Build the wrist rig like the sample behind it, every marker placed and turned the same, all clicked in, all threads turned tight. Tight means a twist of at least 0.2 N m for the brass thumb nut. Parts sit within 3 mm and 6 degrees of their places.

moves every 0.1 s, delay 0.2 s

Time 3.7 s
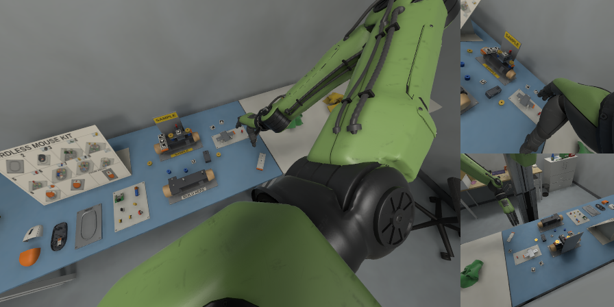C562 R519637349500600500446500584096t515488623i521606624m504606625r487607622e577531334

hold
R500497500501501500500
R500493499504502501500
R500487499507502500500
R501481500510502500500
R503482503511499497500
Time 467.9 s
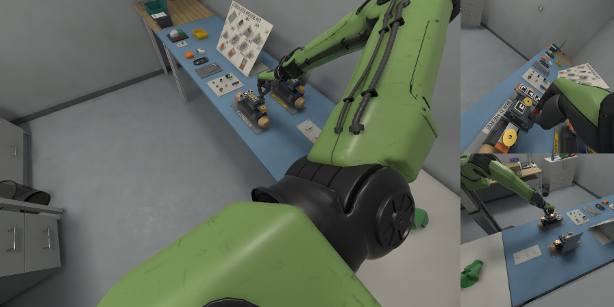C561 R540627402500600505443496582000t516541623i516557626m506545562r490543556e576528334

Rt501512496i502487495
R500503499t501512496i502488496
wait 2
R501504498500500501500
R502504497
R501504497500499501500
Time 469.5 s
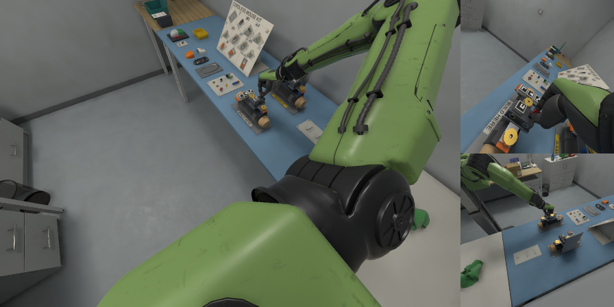C562 R541627401498600506442494582000t515543623i516559626m506545562r490543556e579529332

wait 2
R501503497t503520491i505474489m500500502r500500501
R501501497499499501500t503521490i505475489
Rt501507497i502491497m500499500
Rt500499500i500501500m500500499r500500499
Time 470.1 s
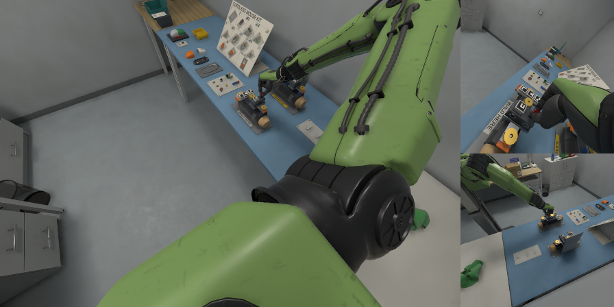C562 R541626401497600506442494581000t515544622i516559626m506545563r490543556e580529332

Rt500497500i500502500r500500499
Rt500496500i500503499
Rt500495500i500503499
Rt499493501i499503499m500500502r500498504
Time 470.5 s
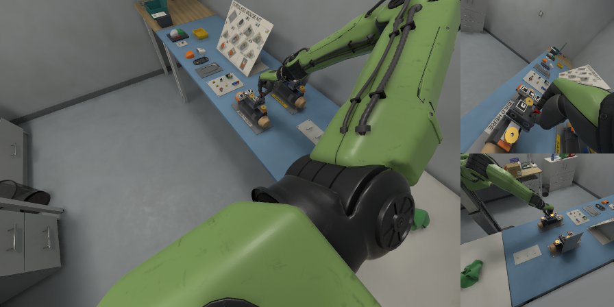C562 R541627400496600505442494581000t515542623i515562626m506545563r490543556e580530332

Rt500493502i500501500m500499507r500499505
R500499499t500494501i500499500m500499505r500499506
R500496499500498501500t500496501m500498505r500499506
R500493500500497503500m500499504
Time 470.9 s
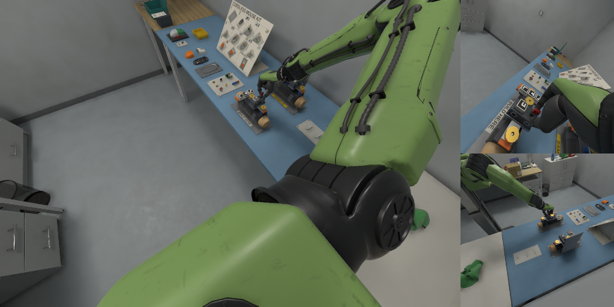C562 R541627400496600505442494581005t515534624i515565626m506544567r490542560e580530332

R501489501500495504500r500499503
R501485501500492505500i500499500m500500502
R501482500499491505500m500501502
R500482500498491504500
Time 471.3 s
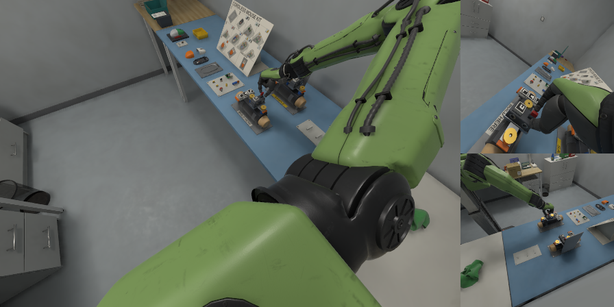C562 R541623400491600504436491576007t515531624i516564626m507542572r490540565e584530329

R500485500498493503500m500501502
R500488500498494502500
R500493500
hold
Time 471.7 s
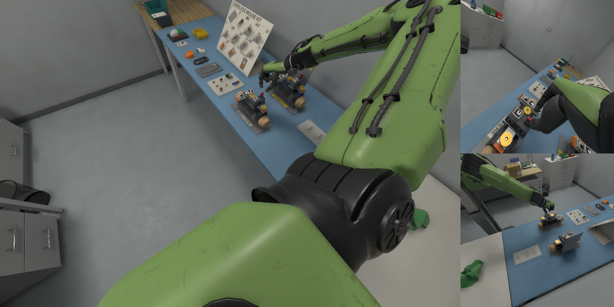C562 R541617400486599501429489570007t515531624i516563626m507543574r490540566e585530328

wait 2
Rt504501500i499503500m500500501
Rt528514497i499525500m499502517r500499507
Rt546531484i502553492m497526544r499508533
Rt544547468i506564479m495578544r495549553
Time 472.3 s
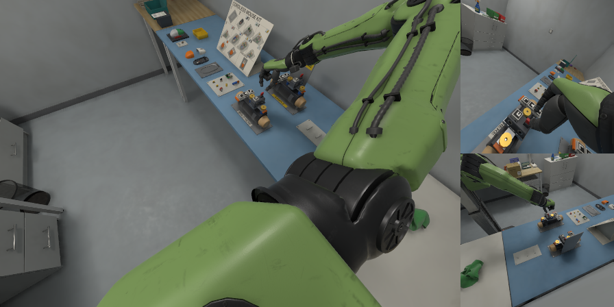C562 R541615400486599500428490569007t518532625i515565626m507543576r490540566e584529328

Rt519553458i510552473m499605507r494593531
Rt496544463i509527480r494590498
Rt487526479i506510490
Rt492509494i501499501m501505495
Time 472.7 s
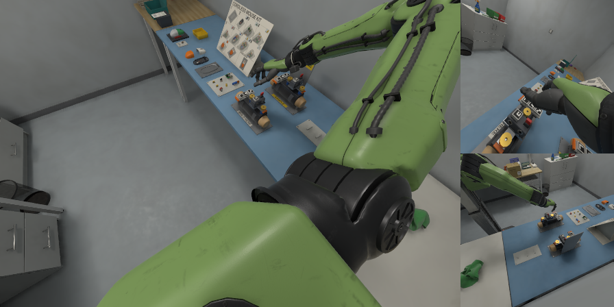C562 R541615400486599500428490569035t569586587i523637604m503636618r485610620e584529328

Rt498494506i494477519m500478515r500494504
Rt495479512i491444529m499431519r502451518
Rt485465512i493421521m501403486r506411496
Rt473457502i497436507m502423456r506418462
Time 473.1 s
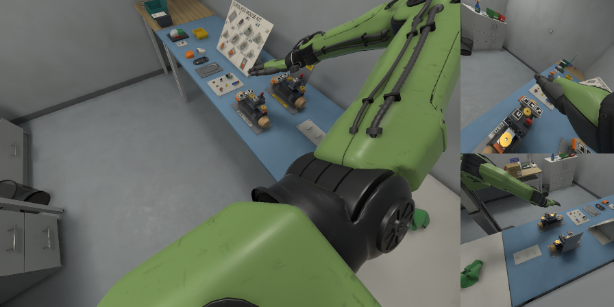C562 R541615400486599500428490569017t558599579i522627612m504636617r483633608e584529328

Rt473463494m503465457r503455451
Rt481476495i501489498
Rt489488497i500496499m500498493r501498491
Rt495498498i500496499m500500495r501500494
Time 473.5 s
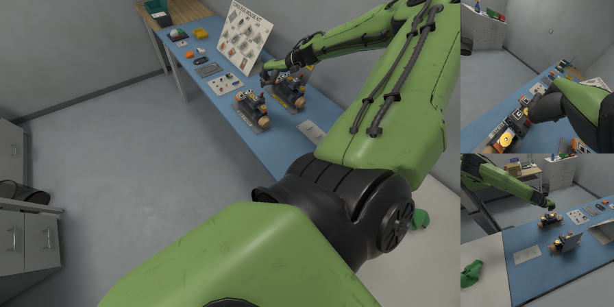C562 R541616400486599500428490569000t533556585i516554626m506545584r489542580e584529328

R500497500500499500500t497498498i500495499
R500492501501498502500r500500497
R499484502503496504500t499499499
R499476503504495505500
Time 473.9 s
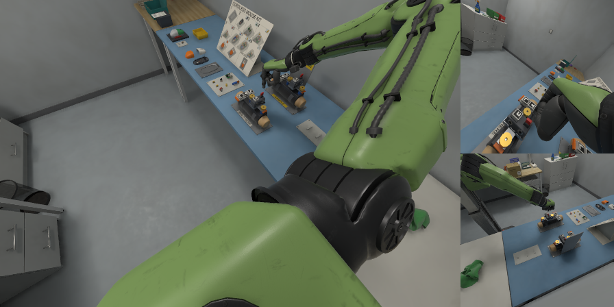C562 R541615400486599500428490569000t522545581i517549625m506543575r490540567e584529328

R499470503505493506500
R499466503506492508500
R500467501506492508500
R501472500505493506500
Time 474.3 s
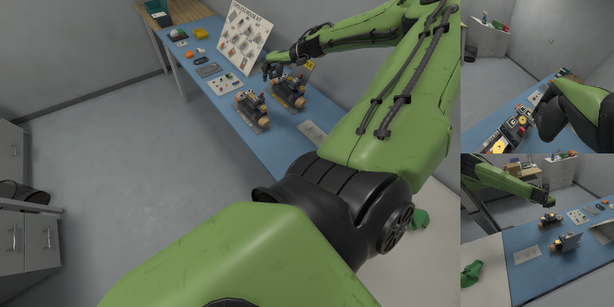C562 R540604402477597504423479561000t521544580i517548624m506544575r490540566e589529325

R501479500504494504500
R500485499503496503500
R500490499502497503500
hold
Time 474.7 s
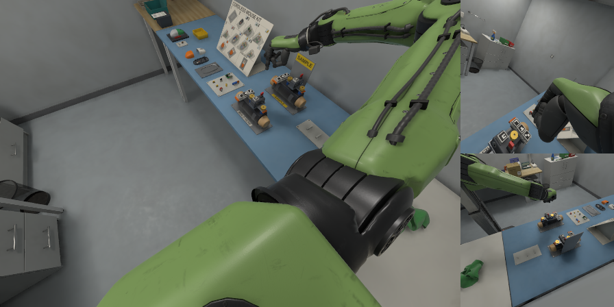C562 R540594402470595508420470553000t521544580i517548624m506544575r490540566e591530323

hold
R500500500
hold
R500502500
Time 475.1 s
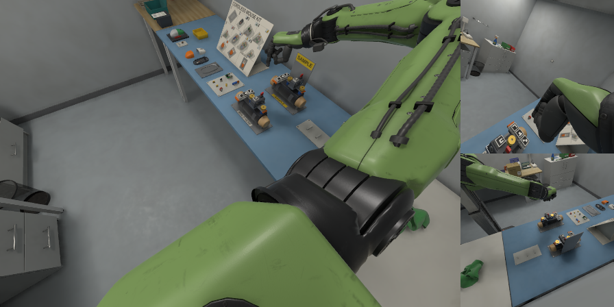C562 R540592402467594509420467550000t521544580i517548624m506544575r490540566e592530322

R500507500e500507500
R500515500e500515500
R499522501e500522500
R499527501e500524500
R499530500500500500500e501526500
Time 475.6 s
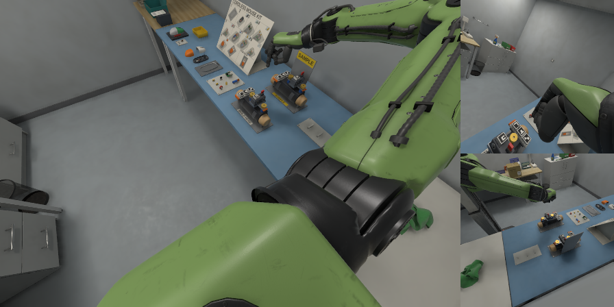C562 R540592402467594509420467550000t521544580i517548624m506544575r490540566e592529322

R500527500e501525500
R500524501e500523500
R500523501e500523500
R499523501e500523500
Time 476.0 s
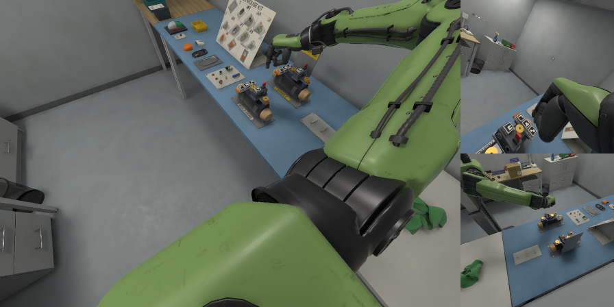C562 R540593402467594510420467550000t521544580i517548624m506544575r490540566e592531322

R499522501e500523500
R499519501e499521500
R500512501e499516500
R500505500e500507500
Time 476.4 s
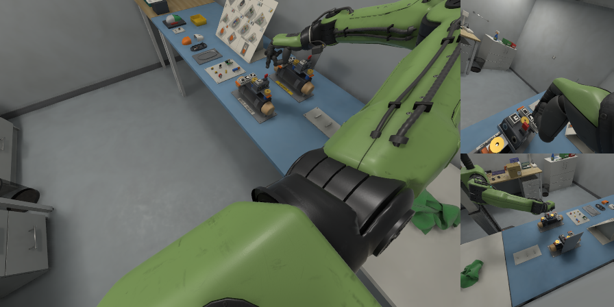C562 R540593402467594510420467550000t521544580i517548624m506544575r490540566e592529322

hold
hold
hold
hold
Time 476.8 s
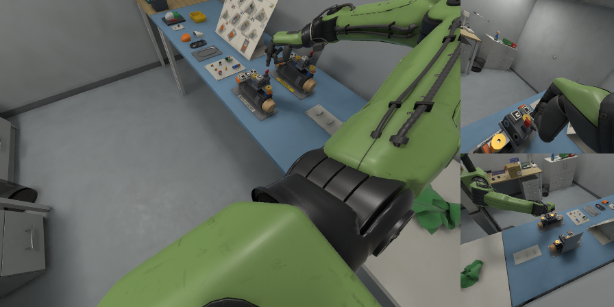C562 R540592402467594509420467550000t521544580i517548624m506544575r490540566e592530322

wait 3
R499503499
R499507498
R499508498
R499506498
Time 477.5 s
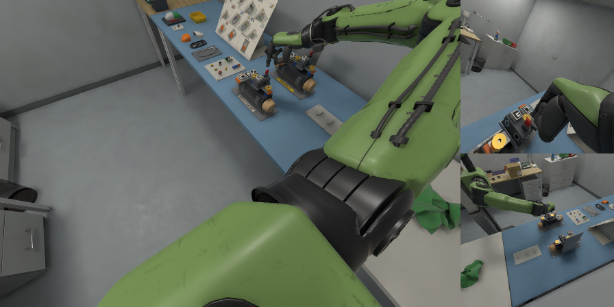C562 R540592402467594509420467550000t521544580i517548624m506544575r490540566e592530322

R499504499500501500500
R500504500
R500504500500501500500i500501500
hold
